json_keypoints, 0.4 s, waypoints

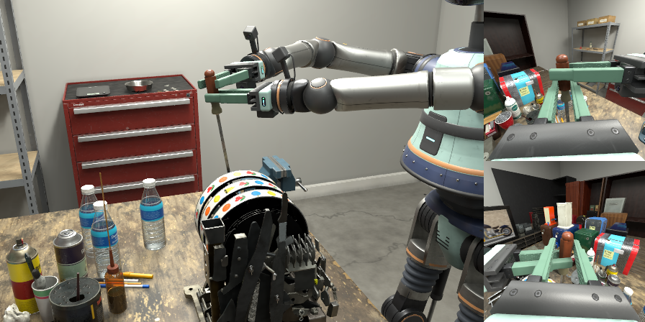R 724 53 1330, 78 62 -4, 61 -78 -13, 35. L 719 51 1303, 75 -65 -8, -65 -76 4, 22. Camera 941 1044 1540, -25 -90 -35, -96 28 -2
{"right": {"points": [630.4, -21.9, 1334.6, 707.3, 74.2, 1333.5, 740.9, 31.6, 1326.5]}, "left": {"points": [628.3, 128.8, 1311.8, 705.3, 34.8, 1303.7, 732.5, 66.5, 1302.0]}}

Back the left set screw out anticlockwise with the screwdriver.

{"right": {"points": [622.2, -9.0, 1338.1, 711.8, 75.3, 1334.9, 739.1, 28.3, 1328.2]}, "left": {"points": [617.9, 117.7, 1310.4, 712.9, 44.5, 1300.2, 723.7, 61.3, 1299.7]}}
